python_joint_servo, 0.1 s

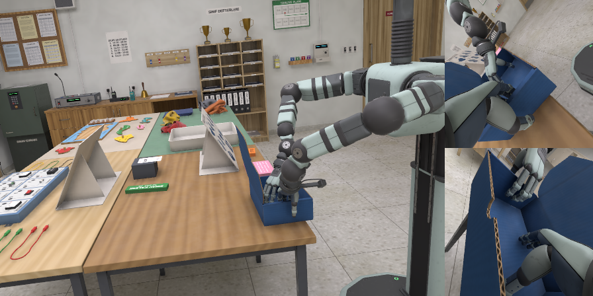R joints 86 29 60 101 21 25 -75, 490 -34 792, 4 3 -100, 73 68 4, 81, tips 13 -13 102, 18 89 104, 4 89 105, -11 90 102. L joints 92 39 61 88 32 -25 -124, 482 131 824, 0 1 -100, 0 100 1, 38, tips 15 -19 104, 19 -68 105, 3 -71 104, -12 -68 102. Torso joints 739. Base. Camera 747 1166 1355, -6 -96 -27, -99 9 -10
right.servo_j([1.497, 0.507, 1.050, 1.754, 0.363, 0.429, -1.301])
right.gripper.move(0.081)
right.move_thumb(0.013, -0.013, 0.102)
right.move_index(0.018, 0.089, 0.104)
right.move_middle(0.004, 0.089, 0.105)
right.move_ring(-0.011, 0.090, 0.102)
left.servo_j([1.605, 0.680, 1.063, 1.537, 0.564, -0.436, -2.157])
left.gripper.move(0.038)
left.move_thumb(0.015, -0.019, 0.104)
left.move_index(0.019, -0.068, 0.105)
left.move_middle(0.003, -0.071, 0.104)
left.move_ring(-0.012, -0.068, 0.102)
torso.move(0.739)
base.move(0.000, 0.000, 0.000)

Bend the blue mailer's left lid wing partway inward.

right.servo_j([1.471, 0.503, 1.037, 1.735, 0.340, 0.426, -1.319])
right.gripper.move(0.075)
right.move_thumb(0.017, -0.005, 0.104)
right.move_middle(0.005, 0.083, 0.107)
right.move_ring(-0.011, 0.091, 0.102)
left.servo_j([1.709, 0.741, 1.072, 1.612, 0.612, -0.461, -2.102])
left.gripper.move(0.060)
left.move_thumb(0.013, -0.005, 0.105)
left.move_index(0.018, -0.075, 0.105)
left.move_middle(0.003, -0.085, 0.105)
left.move_ring(-0.011, -0.080, 0.102)
torso.move(0.738)
